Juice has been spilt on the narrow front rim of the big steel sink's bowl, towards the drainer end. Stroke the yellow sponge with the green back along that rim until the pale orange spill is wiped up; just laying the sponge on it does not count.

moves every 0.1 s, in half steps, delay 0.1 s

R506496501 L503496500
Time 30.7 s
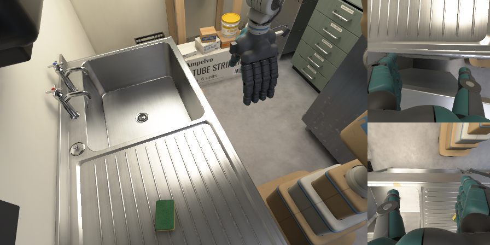C555 R547626385500600501534500406156t500404681i543593684m514593684r486593684l457593684e615534427 L541682205468590529590519540156t500597680i543407683m514407683r486407683l457407683e636652206

R506498501
R505502493496500501500
R505508481487500500500
R506512467477500501500
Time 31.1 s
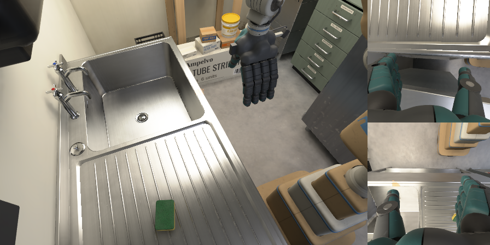C555 R547627384500600498534498406156t500404681i543593684m514593684r486593684l457593684e615534426 L541682205468590529590519540156t500597680i543407683m514407683r486407683l457407683e636652207

R503516453469500500500
R500518440460502502500
R497514430453506502500 L503498497
R496508423446508503500
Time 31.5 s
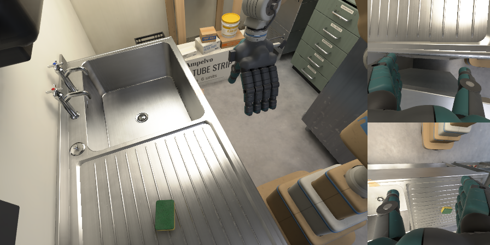C555 R546631371500596474533475409156t500404681i543593684m514593684r486593684l457593684e613539432 L541682205468590529590519540156t500597680i543407683m514407683r486407683l457407683e636652207

R493500418441512504500
R485490419439516504500
R476478427437522505500
R467468437434528505500e495586551
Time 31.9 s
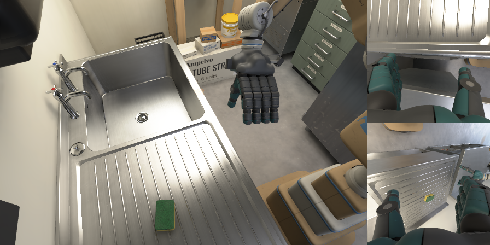C555 R542630353494577436525439425156t500404681i543593684m514593684r486593684l457593684e610552441 L541682205468590529590519540156t500597680i543407683m514407683r486407683l457407683e636652206

R461464452436534503500e499596550
R453466474439540501500e503602544 L503496500
R448470493441544497500e509610542
R448480512447548492500e512614537
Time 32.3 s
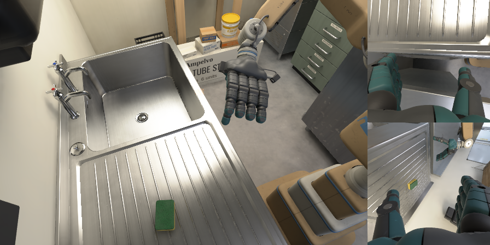C555 R530624342473541413509411455156t500404681i543593684m514593684r486593684l457593684e610571451 L541682205468590529590519540156t500597680i543407683m514407683r486407683l457407683e636652206

R449494526453550487500e516614529
R452510539459550484500e519610520
R460528546465548479500
R470540548470544476500
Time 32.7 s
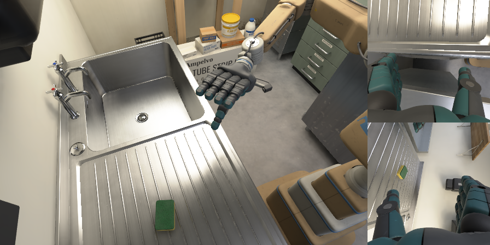C555 R517624347445517419488402487156t500404681i543593684m514593684r486593684l457593684e613594457 L541682205468590529590519540156t500597680i543407683m514407683r486407683l457407683e636652206

R481548546476540473500
R493554542481534474500
R501556536486528473500
R508554529487524475500
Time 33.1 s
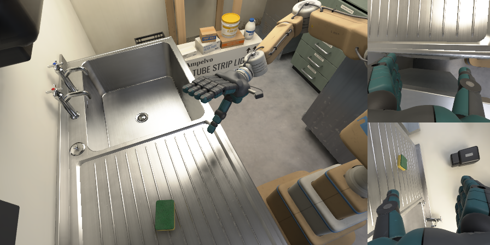C555 R511636356427517434468406510156t500404681i543593684m514593684r486593684l457593684e618613458 L541682205468590529590519540156t500597680i543407683m514407683r486407683l457407683e636652206

R514548520489518478500
R515538516495512481500
R514528511496508485500
R511516507498506491500
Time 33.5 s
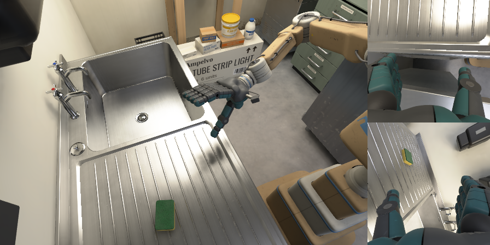C555 R511647360423525441456413521156t500404681i543593684m514593684r486593684l457593684e622624456 L541682205468590529590519540156t500597680i543407683m514407683r486407683l457407683e636652206

R508504504
R507494502500500497500
hold
hold
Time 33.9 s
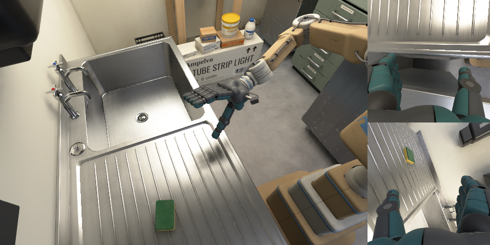C555 R512649360423527443453415523156t500404681i543593684m514593684r486593684l457593684e623627456 L541682205468590529590519540156t500597680i543407683m514407683r486407683l457407683e636652206

hold
hold
R502496499496506498500
R494500492491514495500
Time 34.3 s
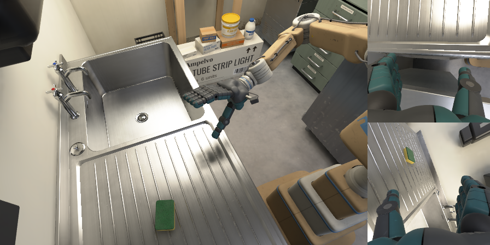C555 R512649360423527443453415523156t500404681i543593684m514593684r486593684l457593684e623626456 L541682205468590529590519540156t500597680i543407683m514407683r486407683l457407683e636652206

R485504481484518490500
R479508471481520487500
R474512462480522485500
R470512454479520484500
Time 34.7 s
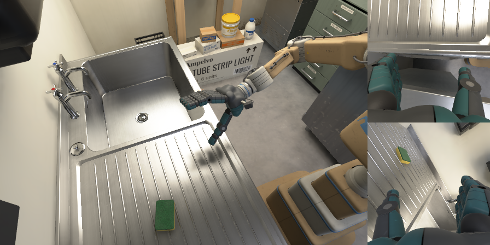C555 R507652356417527451451423540156t500404681i543593684m514593684r486593684l457593684e622645447 L541682205468590529590519540156t500597680i543407683m514407683r486407683l457407683e636652206

R465512448480520485500
R460514445480520485500
R456514440480522485500
R454516434479522484500
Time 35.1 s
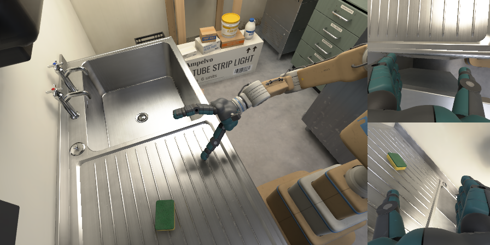C555 R498655345414530459450436559156t500404681i543593684m514593684r486593684l457593684e616668422 L541682205468590529590519540156t500597680i543407683m514407683r486407683l457407683e636652206

R455518426479524484500
R455518420480524482500
R459516418482524481500
R460514416485526481500
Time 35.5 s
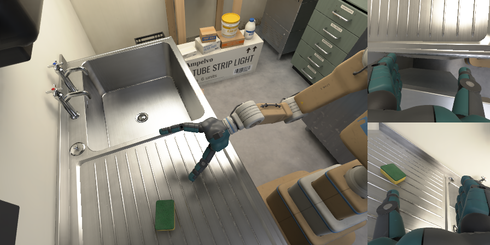C555 R487660329412536469455453576156t500404681i543593684m514593684r486593684l457593684e608679389 L541682204468590529590519540156t500597680i543407683m514407683r486407683l457407683e636652206

R463514417486528480500
R464512415489528480500
R466512414490528482500
R469512414490528482500 L503496503
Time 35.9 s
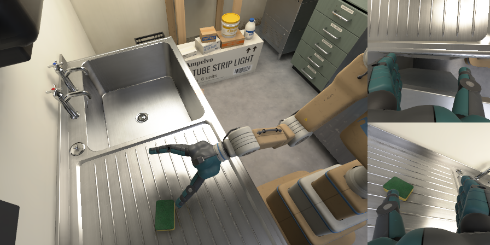C555 R478664310413547482465468588156t500404681i543593684m514593684r486593684l457593684e600675360 L541682204468590529590519540156t500597680i543407683m514407683r486407683l457407683e637652206

R476512417490526485500
R482510424493524488500
R489506442494520489500
R493502459496516493500
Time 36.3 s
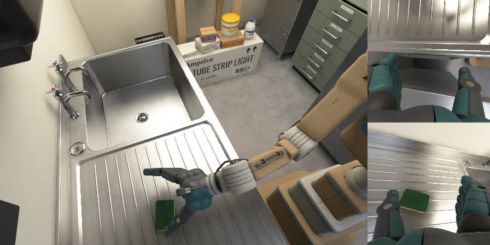C555 R473667292417556495479478595156t500404681i543593684m514593684r486593684l457593684e593664340 L541682204468590529590519540156t500597680i543407683m514407683r486407683l457407683e637652206

R496502480497510497500
R499500493
hold
R500496503500500500500
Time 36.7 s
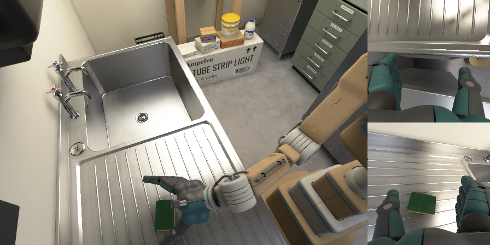C555 R472668287419558499484480597156t500404681i543593684m514593684r486593684l457593684e590658334 L541682204468590529590519540156t500597680i543407683m514407683r486407683l457407683e637652206

hold
hold
R503498503
hold
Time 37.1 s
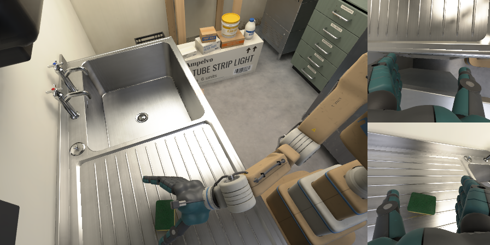C555 R472668287419558499484480597156t500404681i543593684m514593684r486593684l457593684e590658333 L541682204468590529590519540156t500597680i543407683m514407683r486407683l457407683e637652206

R504496505
R505494506
hold
hold
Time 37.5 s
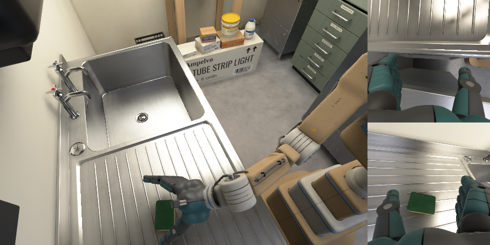C555 R472668287419558499484480597156t500404681i543593684m514593684r486593684l457593684e590658334 L541682204468590529590519540156t500597680i543407683m514407683r486407683l457407683e637652206

R503506497t500501500i500499500m500499500r500499500l500499500
R502518490502500499500t500506500i500494500m500494500r500494500l500494500
R501530489504498499500t500512500i500488500m500488500r500488500l500488500
R502534490i500489500m500489500r500489500l500489500
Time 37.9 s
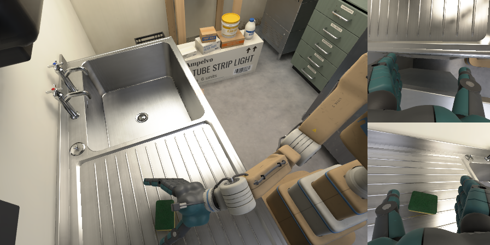C555 R472671285419559500484479596156t500407681i543590684m514590684r486590684l457590684e590658333 L541682204468590529590519540156t500597680i543407683m514407683r486407683l457407683e637652206

R502534493503498500500t500510499i500489499m500489499r500489499l500489499
R505530496504496499500t500509499i500489500m500489500r500489500l500489500
R503522500506496501500t500510500i500489500m500489500r500489500l500489500
R504516502506496501500t500511500i500488500m500488500r500488500l500488500
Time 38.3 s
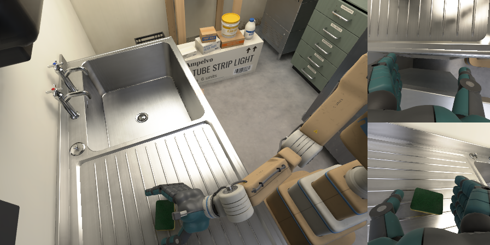C555 R472679284419559500482475595130t500419681i543575684m514575684r486575684l457575684e591658332 L541682204468590529590519540156t500597680i543407683m514407683r486407683l457407683e637652206

R503508500506496501500t500511500i500489500m500489500r500489500l500489500
R503504500507496499500t500510500i500489500m500489500r500489500l500489500
R503498500506496501500t500510500i500489500m500489500r500489500l500489500
R503496500506496501500t500510500i500489500m500489500r500489500l500489500
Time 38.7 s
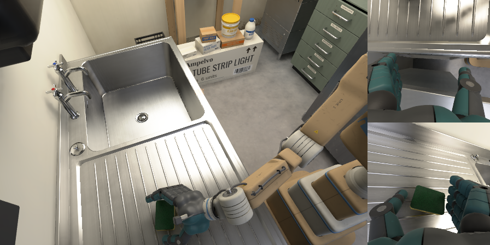C555 R472681283419559501479470593107t500430681i543562684m514562684r486562684l457562684e592658332 L541682204468590529590519540156t500597680i543407683m514407683r486407683l457407683e637652206

R503496503506496501500t500510500i500489500m500489500r500489500l500489500
R503496503504496499500t500510500i500495500m500495500r500495500l500495500
R504496502504496499500t500511500i500495500m500495500r500495500l500495500
R501496502506496501500t500504500i500500499m500500499r500500499l500500499
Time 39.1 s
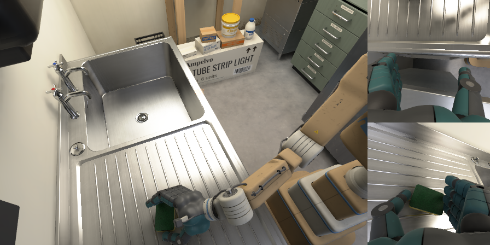C555 R472681283419559501477467591087t500440681i543552684m514552684r486552684l457552684e592658332 L541682204468590529590519540156t500597680i543407683m514407683r486407683l457407683e637652206

R503496500506496501500i500497500m500497500r500497500l500497500
R504496502504498499500t500505500i500495500m500495500r500495500l500495500
R503492503t500510499i500493500m500493500r500493500l500493500
R503486503i500494500m500494500r500494500l500494500
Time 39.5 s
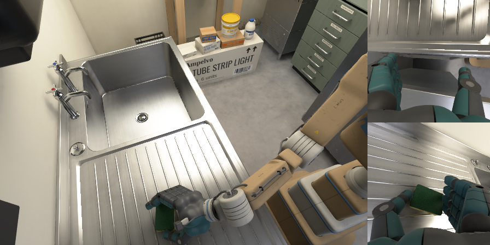C555 R472681283419559501475463590080t500443681i543549684m514549684r486549684l457549684e592658331 L541682204468590529590519540156t500597680i543407683m514407683r486407683l457407683e637652206

R503474503t500510498i500494499m500494499r500494499l500494499
R503462503t500509499i500493499m500493499r500493499l500493499
R503456503t500506500
R501458502t500503500i500495500m500495500r500495500l500495500
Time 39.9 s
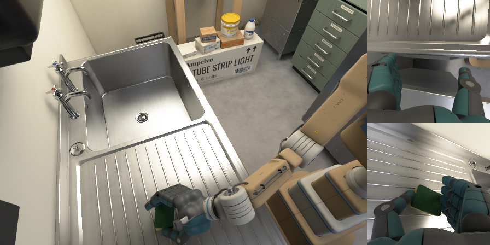C555 R472676283419559501475463590066t500451680i543543683m514543683r486543683l457543683e591657331 L541682204468590529590519540156t500597680i543407683m514407683r486407683l457407683e637652206

R500472503
R501488504t500501500
hold
Rt500501500
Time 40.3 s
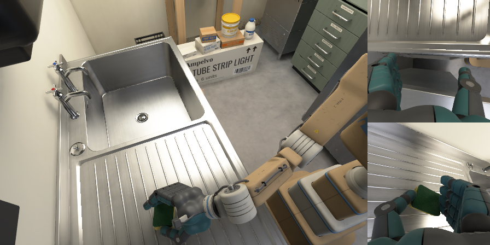C555 R472671283419559501475464590063t500451680i543540683m514540683r486540683l457540683e590656331 L541682204468590529590519540156t500597680i543407683m514407683r486407683l457407683e637652206

R505498506t500501500
R509496524t500501500
R515496544t500501500
R521498570501502502500
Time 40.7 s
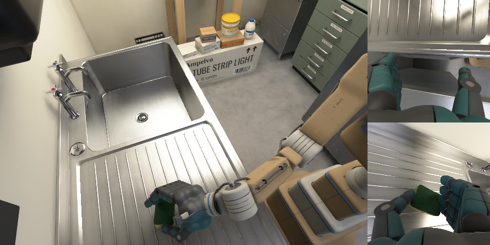C555 R473671286419559501475463590064t500450680i543540683m514540683r486540683l457540683e591657331 L541682204468590529590519540156t500597680i543407683m514407683r486407683l457407683e637652206

R527498589t500501500
R531498601498504501500
R531498604t500501500
R532500606500504500500
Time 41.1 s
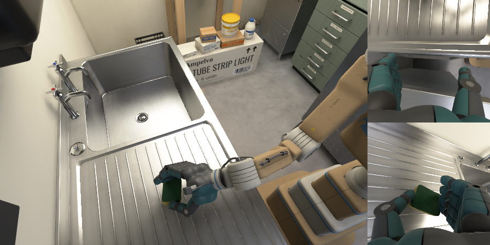C555 R479671305419558502476464590065t500449680i543540683m514540683r486540683l457540683e597667341 L541682204468590529590519540156t500597680i543407683m514407683r486407683l457407683e637652206

R532500606500504500500
R532498606500504500500
R530498607500504500500
R530498607500504500500
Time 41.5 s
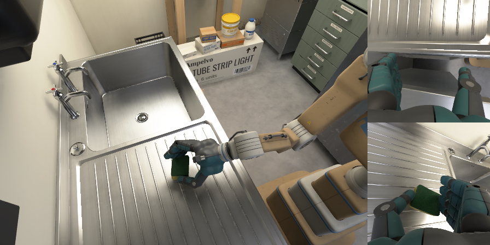C555 R486671327418558504478464591065t500449680i543540683m514540683r486540683l457540683e603675356 L541682204468590529590519540156t500597680i543407683m514407683r486407683l457407683e637652206

R532500608500506500500
R532498608
R532498608500504500500
R532498608500504500500
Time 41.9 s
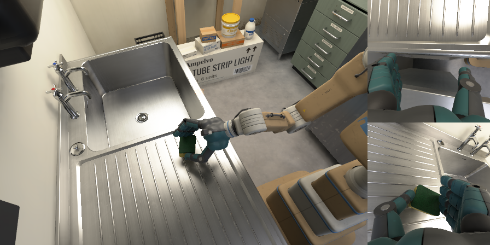C555 R493671349418557505480464591065t500449680i543540683m514540683r486540683l457540683e607679377 L541682204468590529590519540156t500597680i543407683m514407683r486407683l457407683e637652206

R532500608500504500500
R530498607500504500500
R532496606501504502500
R533496607501504502500
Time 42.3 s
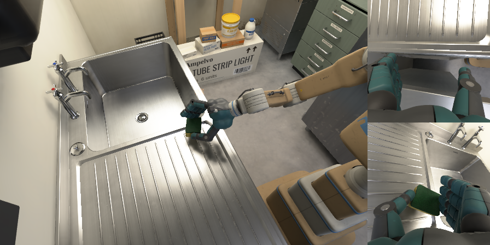C555 R500672372418557507483464592065t500449680i543540683m514540683r486540683l457540683e612675407 L541682205468590529590519540156t500597680i543407683m514407683r486407683l457407683e636652206

R533498607500504500500
R533496607500504500500
R534494604501504502500
R534496601
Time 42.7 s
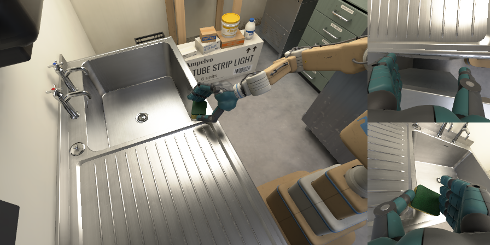C555 R507672395418557509485464592065t500449680i543540683m514540683r486540683l457540683e621653440 L541682205468590529590519540156t500597680i543407683m514407683r486407683l457407683e636652206

R532500593501502502500
R528510570
R524522545
R520530525
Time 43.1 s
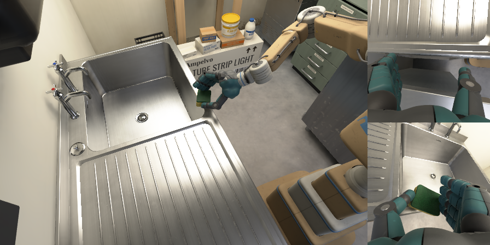C555 R513675412418557510486464592065t500449680i543540683m514540683r486540683l457540683e628621459 L541682205468590529590519540156t500597680i543407683m514407683r486407683l457407683e636652206

R516530513
R511516507
hold
hold
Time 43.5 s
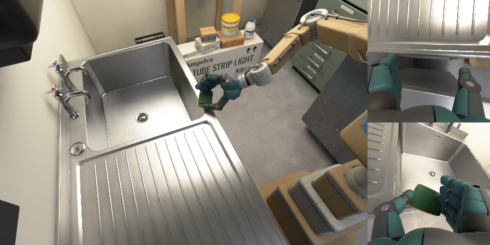C555 R515681414418556510486464592065t500449680i543540683m514540683r486540683l457540683e632624459 L541682205468590529590519540156t500597680i543407683m514407683r486407683l457407683e636652206

R503496500500502500500
hold
hold
hold
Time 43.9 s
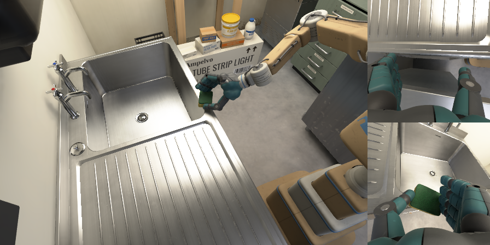C555 R515681414418557511487463592065t500449680i543540683m514540683r486540683l457540683e632625458 L541682205468590529590519540156t500597680i543407683m514407683r486407683l457407683e636652206

hold
R497496518
R489496540
R485496554
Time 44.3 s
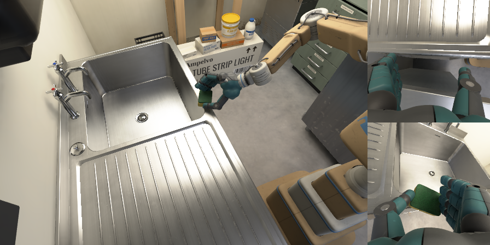C555 R514681417418557511487463592065t500449680i543540683m514540683r486540683l457540683e632623459 L541682205468590529590519540156t500597680i543407683m514407683r486407683l457407683e636652206

R486494558
R484494560
R484494560
R484494560
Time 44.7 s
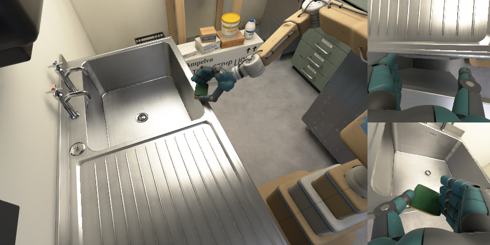C555 R509681429418557511487464592065t500449680i543540683m514540683r486540683l457540683e629610461 L541682205468590529590519540156t500597680i543407683m514407683r486407683l457407683e636652206

R486494558
R487494554
R490494544
R502492512
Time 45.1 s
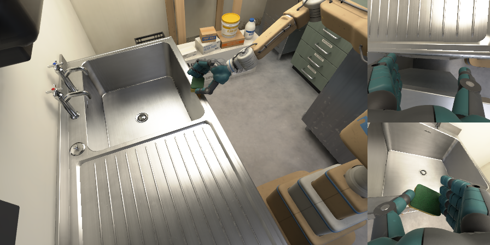C555 R505681441418557511487464592065t500449680i543540683m514540683r486540683l457540683e627603461 L541682205468590529590519540156t500597680i543407683m514407683r486407683l457407683e636652206

R514492473
R526494443
R531494428
R532494425
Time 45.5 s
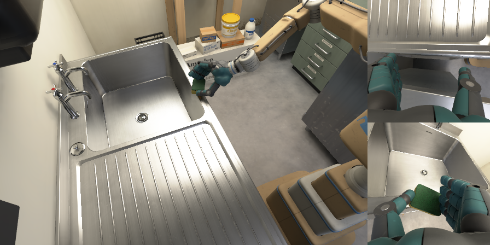C555 R508681434418557511487463592066t500449680i543540683m514540683r486540683l457540683e628605461 L541682205468590529590519540156t500597680i543407683m514407683r486407683l457407683e636652206

R529494425
R525496433
R521496450
R506496492
